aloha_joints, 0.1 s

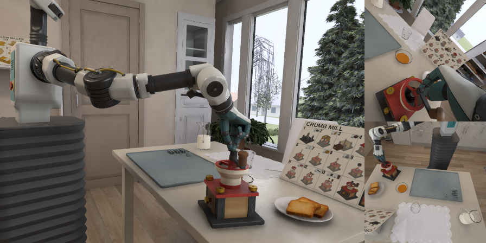R joints 28 73 54 86 -69 -40, 406 -722 972, 5 -1 -100, 100 5 5, 0, tips 16 45 123, 23 51 125, 6 46 123, -10 40 61, -21 40 55. Torso joints 327. Base. Camera -200 -1233 1143, 62 78 -12, 78 -62 3
[0.481, 1.279, 0.950, 1.510, -1.202, -0.692, 0.00, 0.016, 0.045, 0.123, 0.023, 0.051, 0.125, 0.006, 0.046, 0.123, -0.010, 0.040, 0.061, -0.021, 0.040, 0.055, 0.327, 0.000, 0.000, 0.000]

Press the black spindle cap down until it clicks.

[0.524, 1.235, 0.898, 1.466, -1.216, -0.729, 0.00, 0.019, 0.072, 0.109, 0.020, 0.036, 0.118, 0.005, 0.037, 0.117, -0.010, 0.041, 0.058, -0.021, 0.040, 0.053, 0.327, 0.000, 0.000, 0.001]
